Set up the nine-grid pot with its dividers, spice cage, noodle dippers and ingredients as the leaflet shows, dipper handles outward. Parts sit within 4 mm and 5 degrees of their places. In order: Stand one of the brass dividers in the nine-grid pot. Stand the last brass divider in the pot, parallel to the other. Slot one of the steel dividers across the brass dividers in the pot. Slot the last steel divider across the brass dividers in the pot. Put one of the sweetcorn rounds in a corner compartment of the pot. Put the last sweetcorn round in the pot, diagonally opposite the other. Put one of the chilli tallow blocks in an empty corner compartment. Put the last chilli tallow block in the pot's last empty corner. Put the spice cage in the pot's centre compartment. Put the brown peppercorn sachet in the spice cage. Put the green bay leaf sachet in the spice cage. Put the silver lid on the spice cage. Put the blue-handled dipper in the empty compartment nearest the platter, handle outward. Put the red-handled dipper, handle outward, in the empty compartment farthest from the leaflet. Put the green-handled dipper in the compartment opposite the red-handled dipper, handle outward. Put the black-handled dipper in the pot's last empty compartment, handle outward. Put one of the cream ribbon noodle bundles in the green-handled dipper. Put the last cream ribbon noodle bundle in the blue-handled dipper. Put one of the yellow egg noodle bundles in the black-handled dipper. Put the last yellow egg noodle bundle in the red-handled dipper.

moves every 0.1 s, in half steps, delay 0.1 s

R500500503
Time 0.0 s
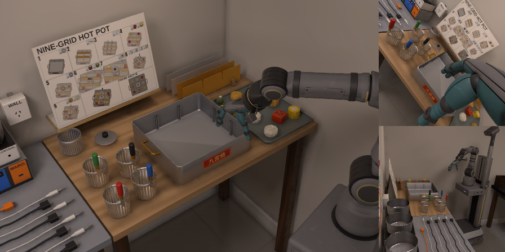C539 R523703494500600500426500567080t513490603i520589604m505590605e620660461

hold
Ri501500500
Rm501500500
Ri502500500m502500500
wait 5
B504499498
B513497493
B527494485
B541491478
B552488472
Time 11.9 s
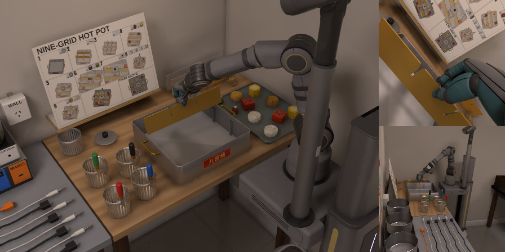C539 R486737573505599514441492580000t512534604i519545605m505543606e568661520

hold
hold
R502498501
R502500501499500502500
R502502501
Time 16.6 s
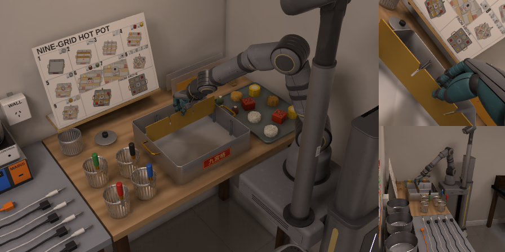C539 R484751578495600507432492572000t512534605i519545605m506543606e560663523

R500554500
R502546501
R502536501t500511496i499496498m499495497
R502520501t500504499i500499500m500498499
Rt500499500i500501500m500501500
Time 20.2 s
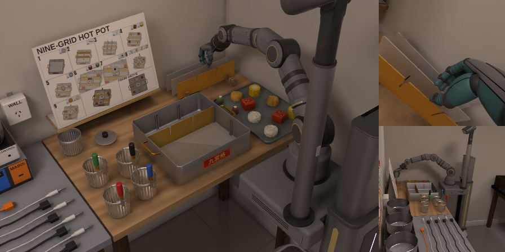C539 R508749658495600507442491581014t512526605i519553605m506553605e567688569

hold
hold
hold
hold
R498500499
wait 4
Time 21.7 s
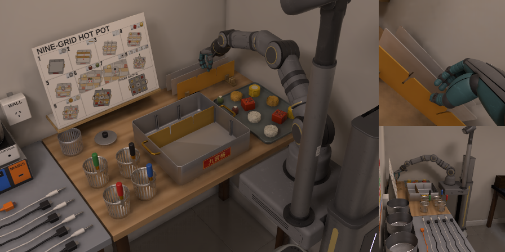C539 R508756658495600507442491581012t512528605i520553606m506552606e566691570

R500524500t500506500i500493500m500494500
Rt500506499i500492499m500494499
Ri499493499m500494499
Rt501505498i499498499m500498499
Rt501510496i498497498m499497498
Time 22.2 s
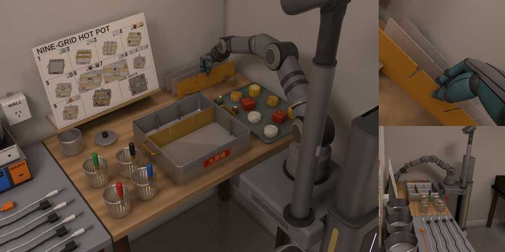C539 R508760658495600507442491581000t512533605i521545606m506545606e566692571

Rt502515494i498495497m499495496
Rt502513495
Rt502513495i499494498m499494497
R500486503
R500462503
R500428503
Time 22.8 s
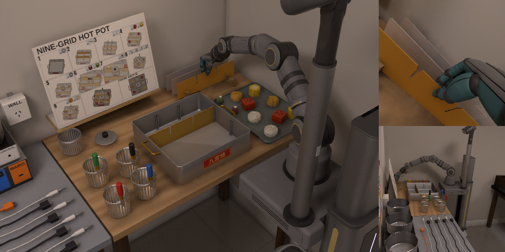C539 R508759658495600507442491581000t512535604i520545605m505545605e566692571

R500392500
R501368496
R500360493
R500376483
R497408470
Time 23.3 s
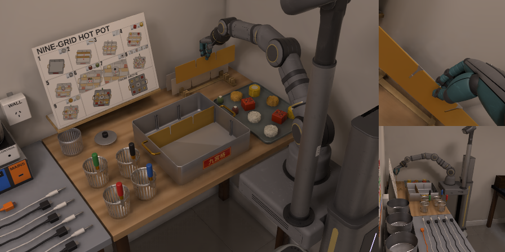C539 R508736658495600507442491581000t512535604i520545605m504545605e567685566

R495442454501500498500
R494470438
R493484420t501512495
R490492403500500497500
R488494386501500496500
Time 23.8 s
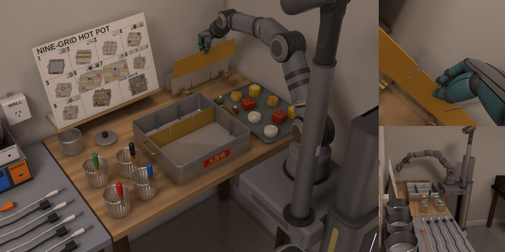C539 R507729645495600508442491581000t512535604i520545605m504545605e568674556

R486496372
R488496363501500496500
R488496359501500496500
R488496356501500496500
R486496355502500497500
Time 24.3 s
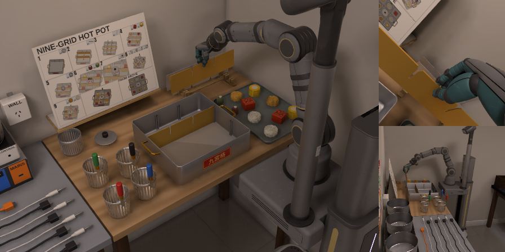C539 R504729619498600510442491581000t512535604i520545605m504545605e571663537

R486496355502500497500
R485496356502500497500
R485496356501500496500
R484496358501500496500
R486496362502500494500
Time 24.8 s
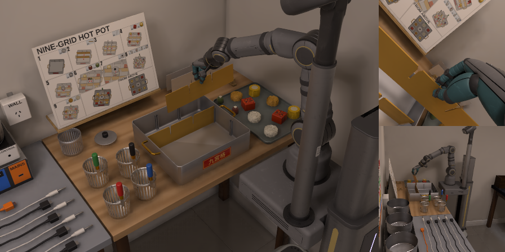C539 R501729590500599512442491581000t512535604i520545605m504545605e578659520

R485496366
R487496378501500496500
R489496392
R492498411500500497500
R493498430501500498500t500512495
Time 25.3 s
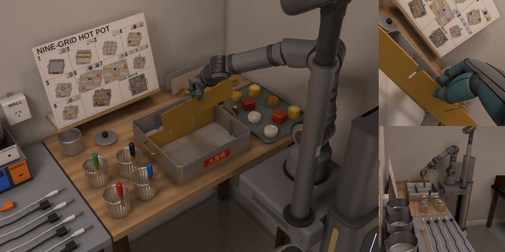C539 R499728566502599513442491581000t512535604i520545605m504545605e584659512

R495502446501500498500
R496506462
R498514476
R498524489
R500534497
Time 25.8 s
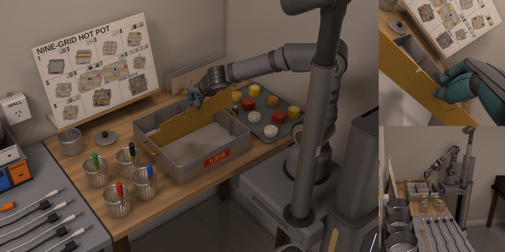C539 R498731557503599513442491581000t511535604i520545605m504545605e585659511

R500542500
R500536503
R500522503
R502510501
R502502501
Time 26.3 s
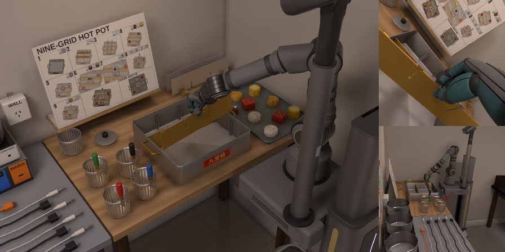C539 R498737557503599513442491581000t511535604i520545605m504545605e582659513

hold
hold
hold
hold
hold
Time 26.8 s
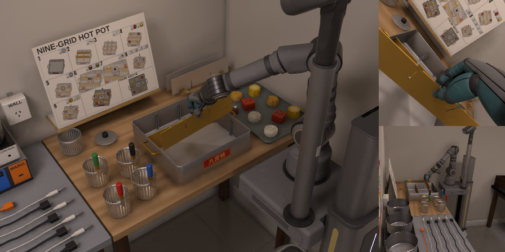C539 R498737557503599513442491581000t511535604i520545605m504545605e582659513

R502496504
hold
hold
R500498503
hold
Rt500512496m500493496
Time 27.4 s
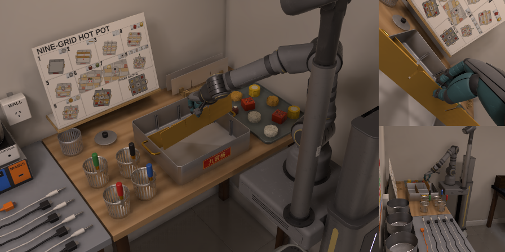C539 R498737558503599513442491581000t511535604i520545605m504545605e582659513

hold
R499496502501500498500
R496494502
R494498501
R497504500501500498500
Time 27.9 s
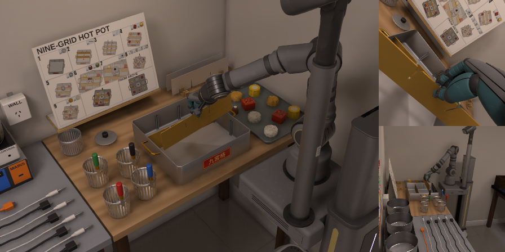C539 R497737558504599514442491581000t511535604i520545605m505545605e582659513

R499510502
R500514500
R500514500
R500514500
R500512500
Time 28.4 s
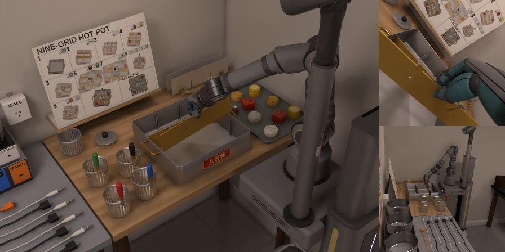C539 R497740558504599514442491581000t511535604i520545605m505545605e580659515

R500512503
R500512503
R502512504
R502512501
R501510498
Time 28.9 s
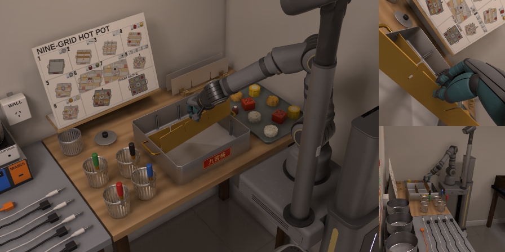C539 R497743558504599514441491581000t511535604i520545605m505545605e579659516

R500506497500502500500
R500506497499504502500
R503506500496502505500
R506508502495502506500
R505506504495500506500
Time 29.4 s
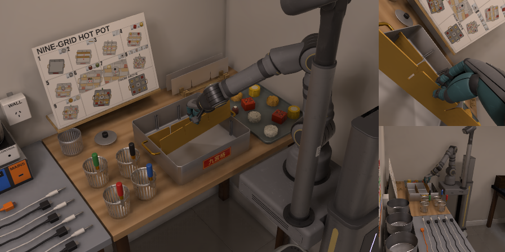C539 R497745557503599513443491581000t511535604i520545605m505545605e578659516

hold
hold
hold
hold
R503496500500502500500t502512495i499494497
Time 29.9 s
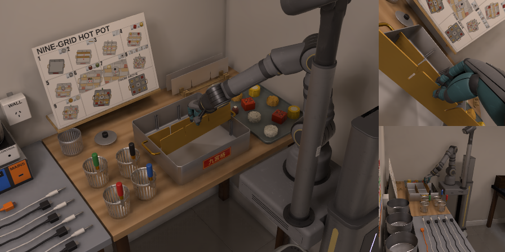C539 R497745557501599512443491582000t511535604i520545605m505545605e578659516

R504498498
R505500496499504502500
R507504500496502505500
R508508503494502508500
R506510505493500510500
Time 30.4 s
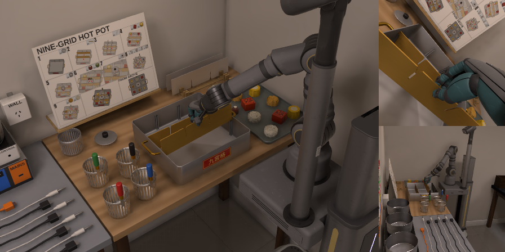C539 R498746557500599511444491583000t512535604i520544605m505545605e579659516

R504512505
R502512504495500504500
R502514504
R500510503
R500506503498500499500
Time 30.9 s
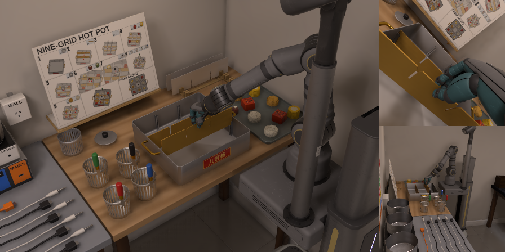C539 R498749557496600507445492583000t512535604i520544605m505545605e578659516

hold
hold
hold
R502500501
R502516501
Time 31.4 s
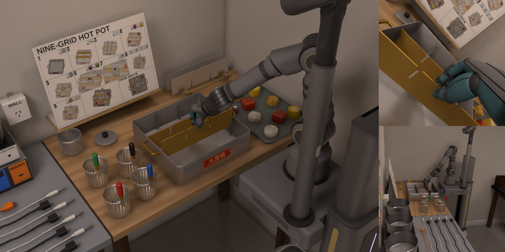C539 R498750557497600507445493583000t512535604i520544605m505545605e578659517

R502536501
R500552503
R500556503
R502548501
R502536501t501509497i498496499m500495498
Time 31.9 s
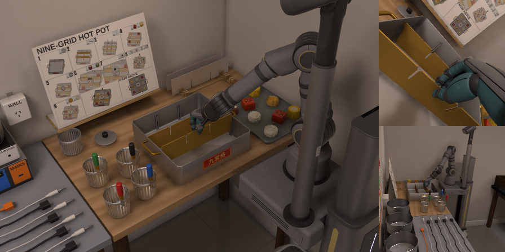C539 R498758558497600507445493583000t512535604i520544605m505545605e572660522

R500520500t500503499i499499499m500498499
Rt500499500i500501500m500501500
Rt500499500i501501500m500501500
Rt500498500i501502500m500502500
Rt500498500i500503500m500503500
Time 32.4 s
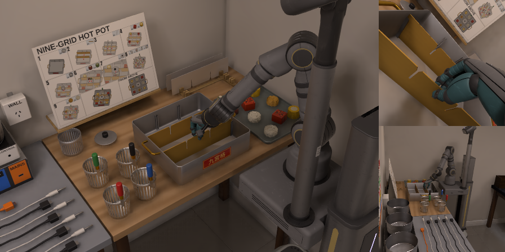C539 R498761557497600507445493583001t511533605i521546605m505547605e571661524

Rt501493500i500506500m500506500
Rt501494500m500505500
hold
R500500503
hold
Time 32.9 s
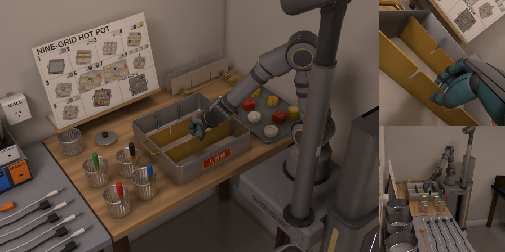C539 R498761557497600507445493583013t512526604i521552605m505552605e571661524

hold
R502472501
R502446501
R502426501
R502428501
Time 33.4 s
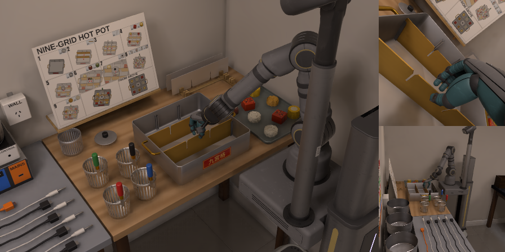C539 R498755558497600507445493583013t512526604i521552605m505552605e575660520

R500450503
R500472503
hold
hold
hold
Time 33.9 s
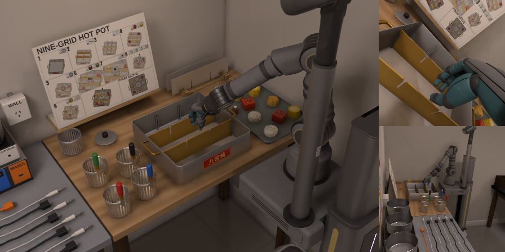C539 R498749558497600507445493583013t512526604i521552605m505552605e578659516

hold
B503503500
B511513500
B522525500
B529534500
B531535501
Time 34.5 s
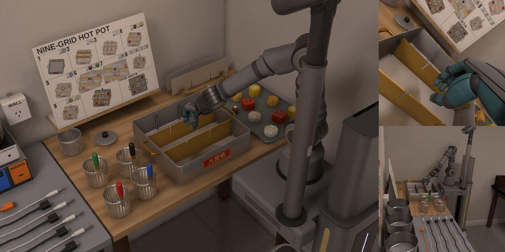C539 R487749559497600507445493583013t512526604i521552605m505552605e567659518

R500500500 B526529501
B515518500
hold
hold
hold
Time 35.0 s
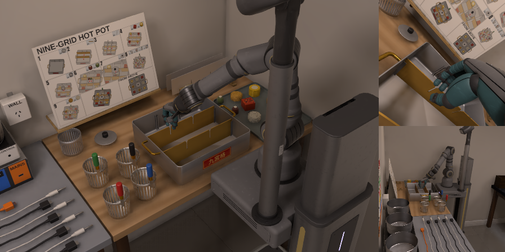C539 R477749560497600507445493583013t512526604i521552605m505552605e557659518

hold
hold
hold
R502500507
R507500528
R514500558
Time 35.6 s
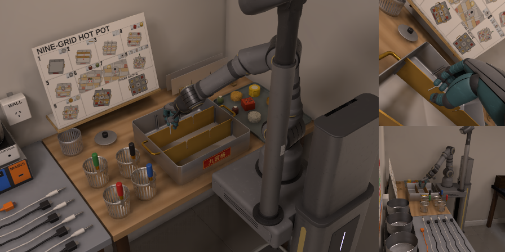C539 R476749560497600507445493583013t512526604i521552605m505552605e557659519

R524498595
R530498623
R534498641500498500500
R537498648502498501500
R539498652
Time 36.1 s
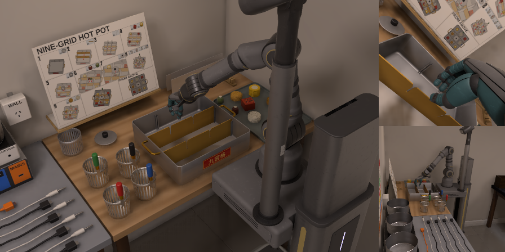C539 R481749580497600506444493583013t512526604i521552605m505552605e554660524

R539498652
R539498652
R539498652502498501500
R539496652
R540496653
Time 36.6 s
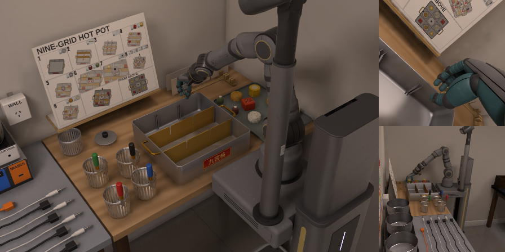C539 R488749609497600506444493582013t512526604i521552605m505552605e552663540

R539496652500498503500
R537498650
R537498650
R537498650502498501500
R537498648
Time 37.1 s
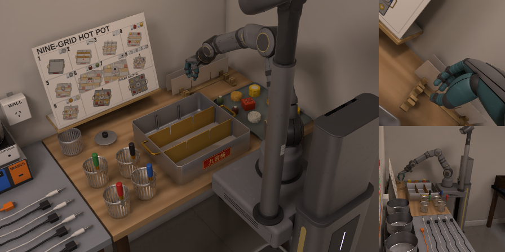C539 R496748640496600506443493582013t512526604i521552605m505552605e558674561

R536500642
R530500620
R525500594
R514500555
R507500528
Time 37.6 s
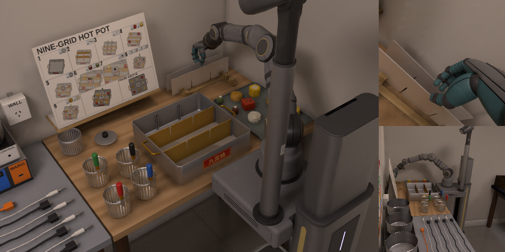C539 R502748664495600506442492581013t512526604i521552605m505552605e558690575

hold
hold
hold
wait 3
R500500497
hold
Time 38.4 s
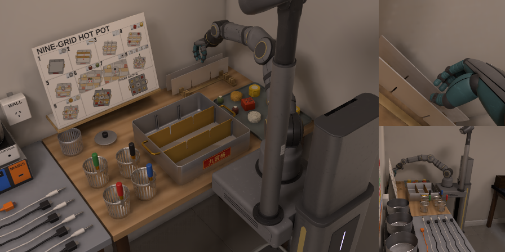C539 R502748667495600507442492581013t512526604i521552605m505552605e558691575

R500500497
hold
hold
R500516500
R500534500
R500552500
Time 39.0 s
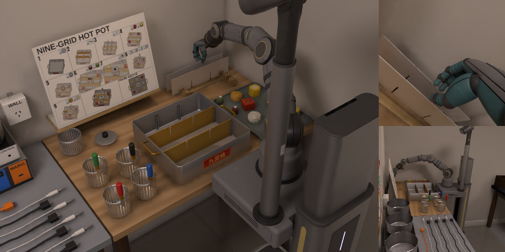C539 R502750666495600507442492581013t512526604i521552605m505552605e558691575

R500556500502500501500t500503500i499498500m500498500
R500550500t500505500i499496500m500495500
R500540500t500505500
R500526500t500505500i500496500m500495500
R500512500t500505500i500496500m500495500
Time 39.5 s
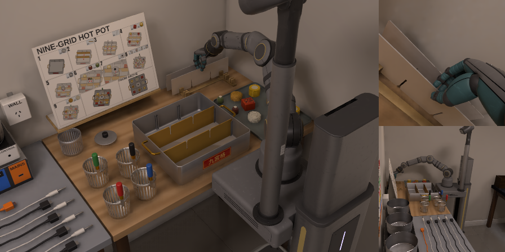C539 R502760666495600507442491581004t512531605i520548605m505548605e558694577

Rt500505500i500496500m500495500
Rt500502500i500495500m500495500
Rt500502499i500498500m500499499
Rt501507497i499498499m500497498
Rt502513495i499497498m500496497
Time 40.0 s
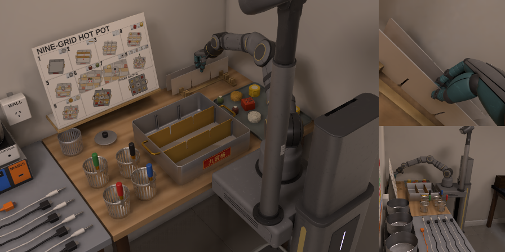C539 R502760666495600508442491581000t512533605i520545606m505545605e558694577

Rt502515494i499496497m500494496
R500486500i499495498
R500460500t501513495m499493497
R500422500
R500386500e506472485
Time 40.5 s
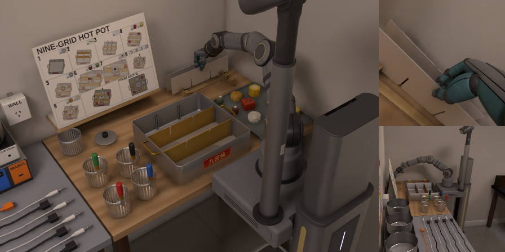C539 R502756666495600507442491581000t513535604i520545605m506545605e558693576

R500364497
R500358493
R499378484500496500500
R496412472500492500500
R493448460500484500500
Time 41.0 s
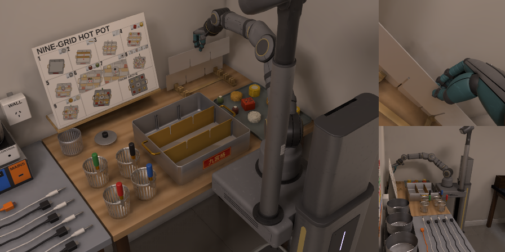C539 R502732664495600508441491580000t513535604i520545605m505544605e559686572

R489474444500476500500
R487488428501468498500
R483494410501462498500
R480496393501454498500
R477496380503446500500
